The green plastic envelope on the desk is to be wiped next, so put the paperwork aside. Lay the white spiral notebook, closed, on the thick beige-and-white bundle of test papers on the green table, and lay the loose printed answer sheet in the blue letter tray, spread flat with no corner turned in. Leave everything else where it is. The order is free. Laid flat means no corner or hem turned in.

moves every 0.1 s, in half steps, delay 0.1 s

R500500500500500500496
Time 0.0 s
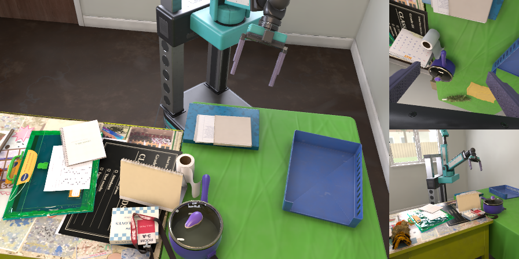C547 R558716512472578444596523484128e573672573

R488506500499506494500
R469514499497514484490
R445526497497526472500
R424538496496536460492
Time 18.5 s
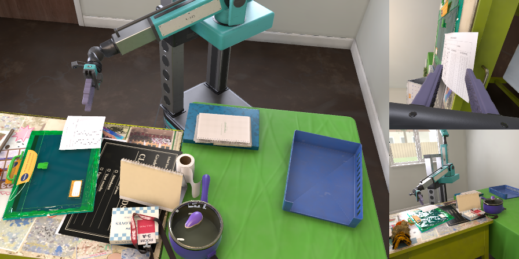C547 R398789551497525403498597525044e422763626

R502524498
hold
hold
hold
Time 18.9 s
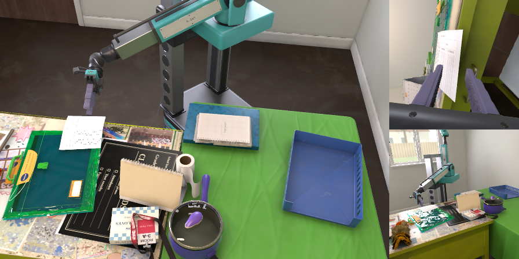C547 R398795552497524403498597524046e422769627

hold
hold
R501500484
R501500469
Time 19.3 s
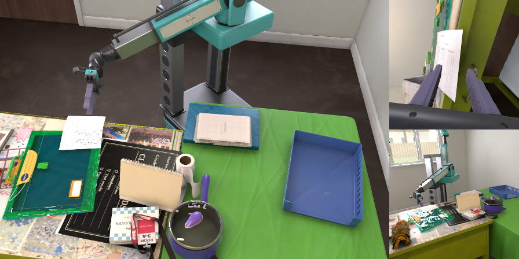C547 R398795550497524403498597524047e422769626

R500498462
R498496462500502500500
R499492470
R501488482
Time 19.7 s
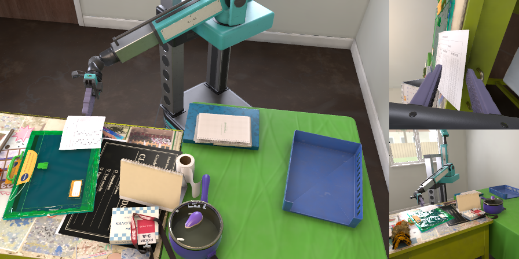C547 R398794543497524403498597525047e422768620

R501490492
hold
hold
R500500500498500500460
R500500500500500500460
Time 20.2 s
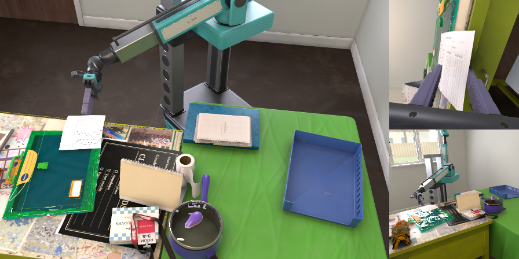C547 R398793542497524403498597524047e422767618

R500500500500500500460
R502500500500500500461
hold
hold
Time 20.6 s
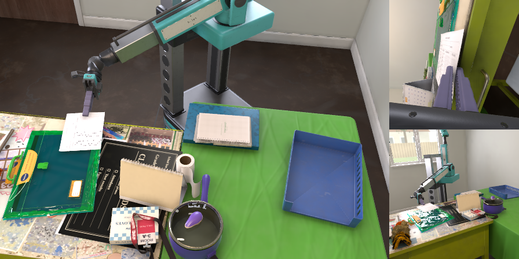C547 R398793542497524403498597524004e422767618

hold
hold
hold
hold
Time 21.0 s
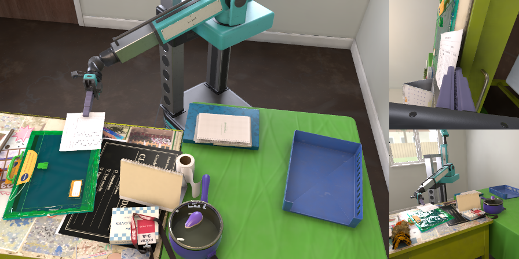C547 R398793542497524403498597524002e422767618

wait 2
R501480494504500501500
R502458488508500501500
R505434479514500500500
R506416475516500501500
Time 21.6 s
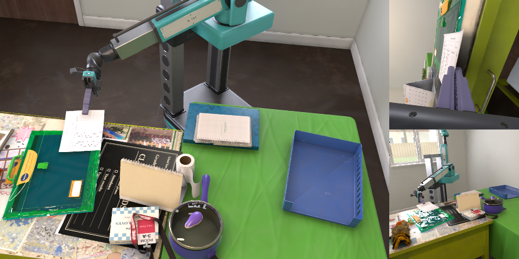C547 R398787540496528404498596528002e423762617

R506406473518500501500
R506404473518500501500
R508404472520500501500
R514406471518500501500
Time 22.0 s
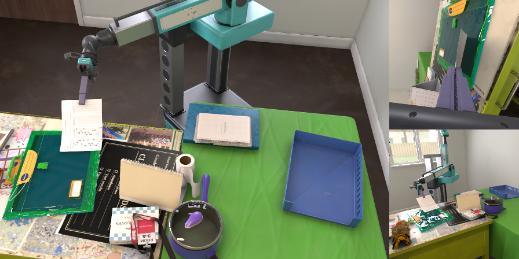C547 R400767534496542409497591542002e424738610

R523408470518502501500
R535412468518502501500
R549418468516502501500
R562426468514502502500
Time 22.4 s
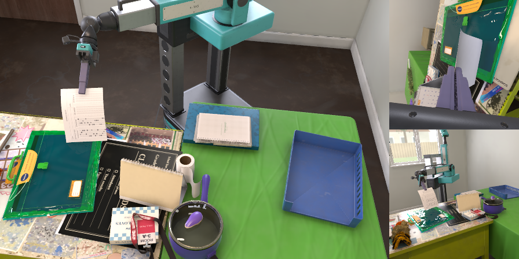C547 R406747528495554416497584555002e430713600

R573436466512502500500
R580444467510502500500
R584452468510502500500
R588456469510502500500
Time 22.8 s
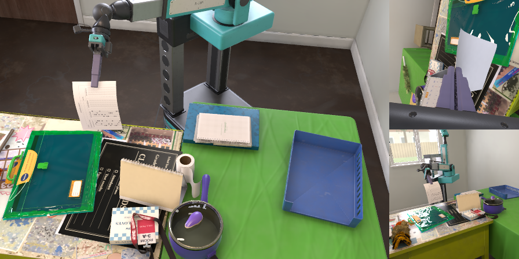C547 R422734521492562422498578562002e445696591

R591458471508504499500
R592462471508504499500
R595464472506502499500
R595468472506502501500
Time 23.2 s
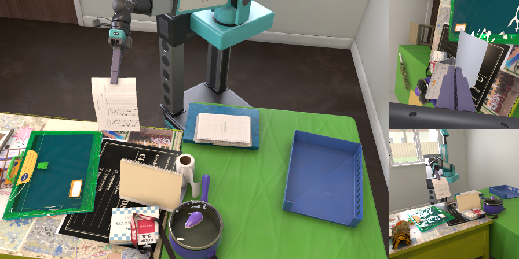C547 R441725515490567426500574567002e463686585

R593472477504504499500
R588476478504504499500
R570482483502504500500
R547488488
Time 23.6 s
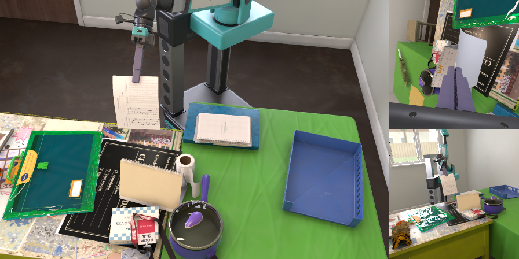C547 R461720511488569429501572569002e482680580

R524494496
R508498499
hold
R500500500502500500500
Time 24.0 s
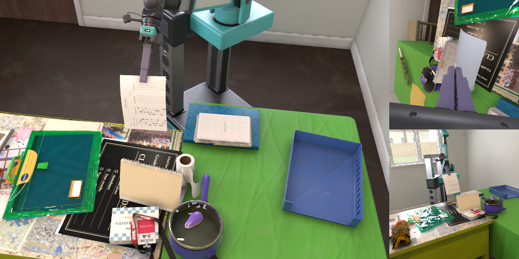C547 R465719510488569429502572569002e488678579

R500500500
hold
hold
hold
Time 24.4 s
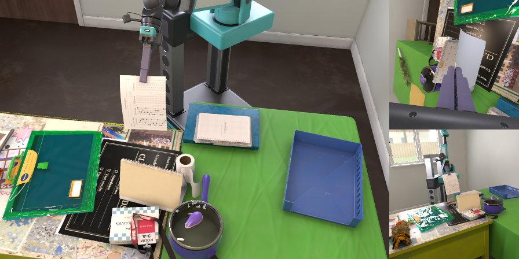C547 R465719510487569429502572570002e488678578

hold
hold
hold
hold
R521496494
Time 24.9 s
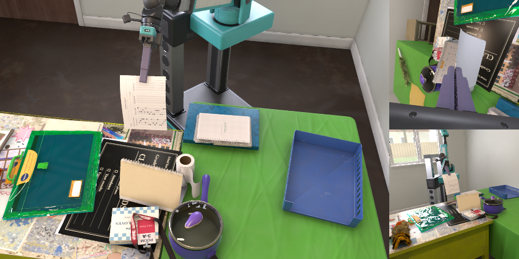C547 R465719510487569429502572570002e488678578

R547492490500502500500
R577488485500506500500
R594486483502506500500
R604486481502506500500
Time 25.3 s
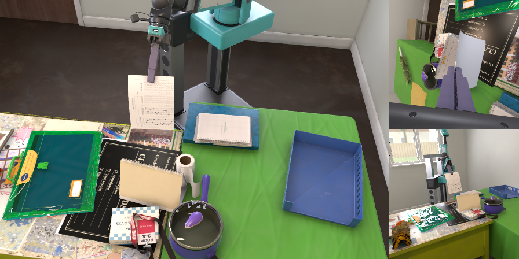C547 R474717508486569429503572570002e497677577

R606486481500506500500
R608486480
R608486480500504498500
R608486480500506498500
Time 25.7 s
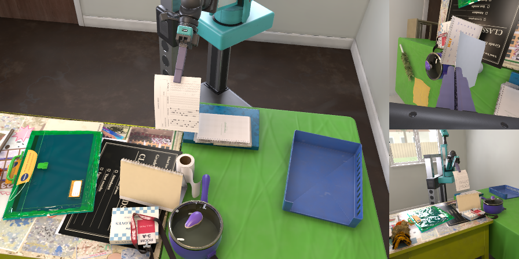C547 R497714504483570430506571570002e517675575

R608486480500506500500
R608488480500506500500
R606490479500506498500
R605490475500504498500
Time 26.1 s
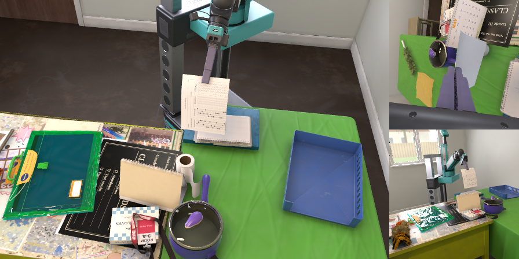C547 R521711500479569431510572569002e538673571

R607492472502504500500
R606496468502504500500
R606498465500504500500
R603502463500504498500
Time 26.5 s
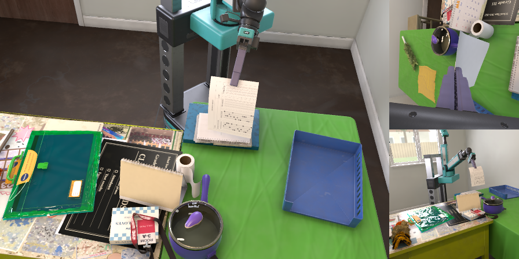C547 R543709495476570432512571569002e559671565

R603506459500504498500
R600508455500504500500
R598508454500504500500
R597512450
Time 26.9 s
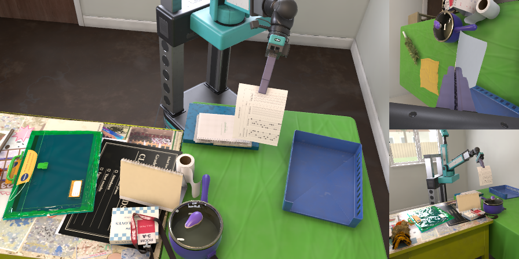C547 R566710486474570433515571569002e579671556

R597514448500502498500
R594518444498502498500
R592520442498502500500
R590522441500502500500
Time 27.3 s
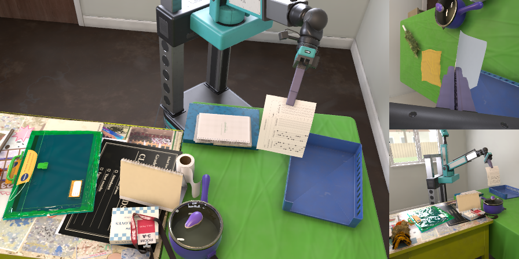C547 R586713475472570434517571568002e598673544

R590522441
R590522441500502498500
R590524441
R590526441498502500500
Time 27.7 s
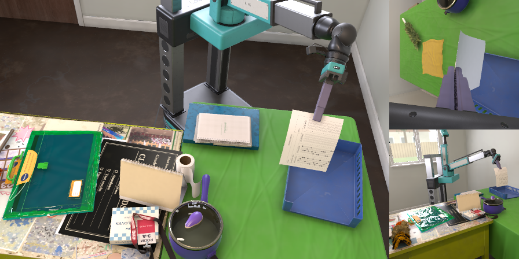C547 R606718463471570434518571568002e616676531

R584534444498502500500
R562558459
R533584476
R513586492
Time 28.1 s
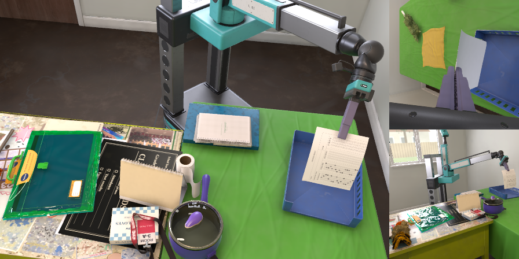C547 R623727452469569434519572567002e633683519

R504576501
R504564513
R508554527
R513540540
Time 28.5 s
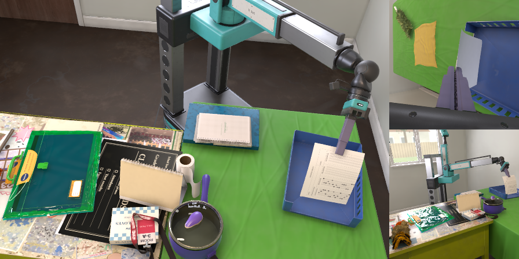C547 R625744452470569434519572567002e634698520

R515534552
R519536566
R522544573504502497500
R522560573512502496500
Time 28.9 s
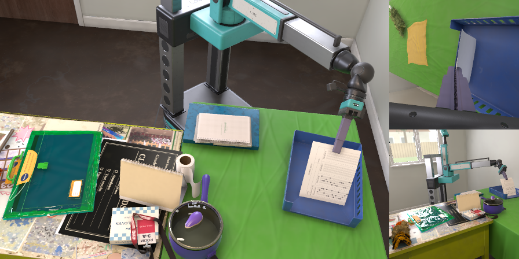C547 R628752463470569434519572567002e636706530

R519576566517500495500
R517586552519500495500
R512590539517500495500
R508586523512500496500
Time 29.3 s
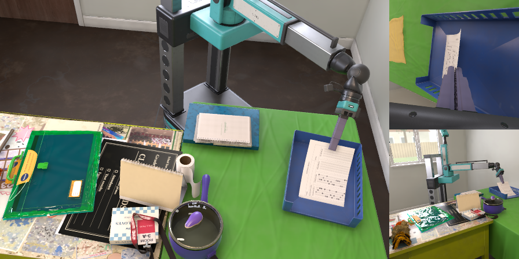C547 R632768477472576441521565573002e638715539

R504582512506500497500
R501568506
R500550502502500500500
R500526502
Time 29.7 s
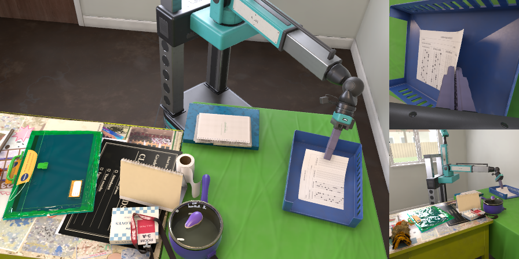C547 R633785480473579445522561576002e638728540

R500508500
hold
hold
R500500500500500500526
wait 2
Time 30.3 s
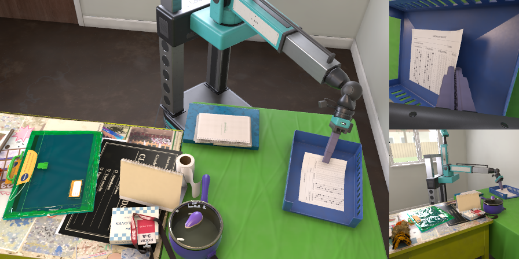C547 R633788480473579445522560577002e638730539

hold
hold
hold
R503498508502500500500
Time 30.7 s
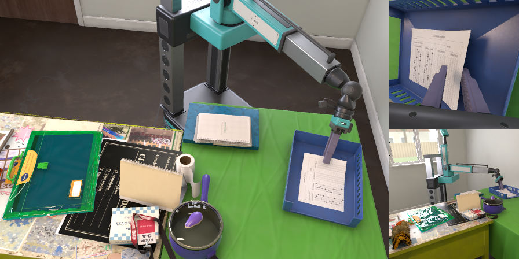C547 R633788480473579445522560577028e638730539

R508492523504500499500
R509486533506500497500
R510480535508500497500
R509464529506500499507
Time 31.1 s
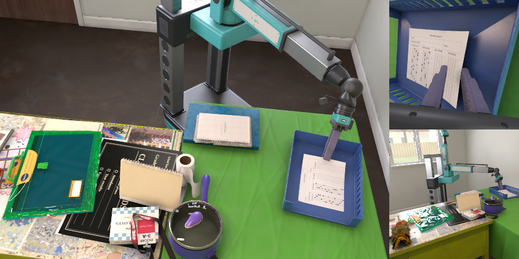C547 R635787484474581447522558578028e639728542

R508442523
R505422517502500500514
R504412513
R504410513500500500506
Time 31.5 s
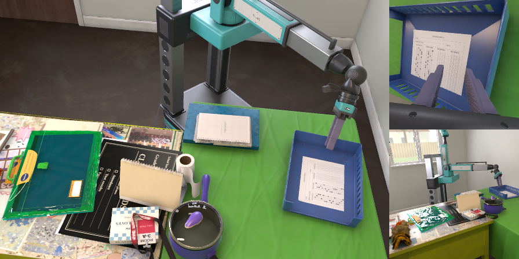C547 R636775490475583450523556580042e639717546

R504414513
R504428512
R503450508
R503470506
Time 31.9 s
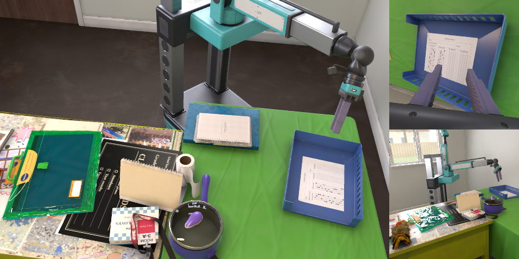C547 R637757493475583450523556580048e640702548

hold
R500498500500500500503
hold
hold
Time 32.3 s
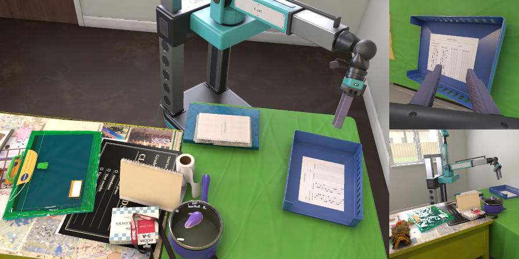C547 R637753493475583450523556580048e640698549

hold
hold
hold
hold
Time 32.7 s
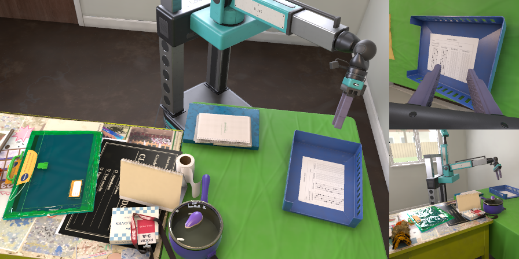C547 R637753493475583450523556580051e640698549

hold
hold
hold
hold
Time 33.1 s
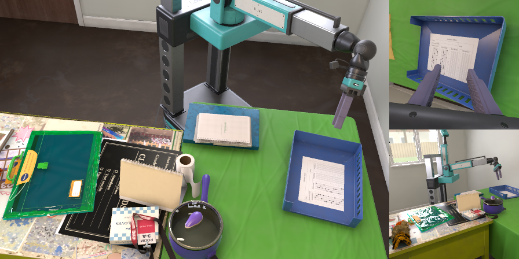C547 R637753493475583450523556580051e640698549

hold
hold
hold
hold
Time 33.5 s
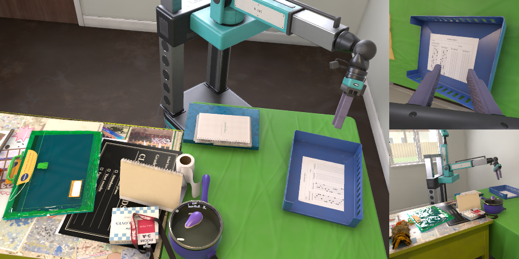C547 R637753493475583450523556580051e640698549

done
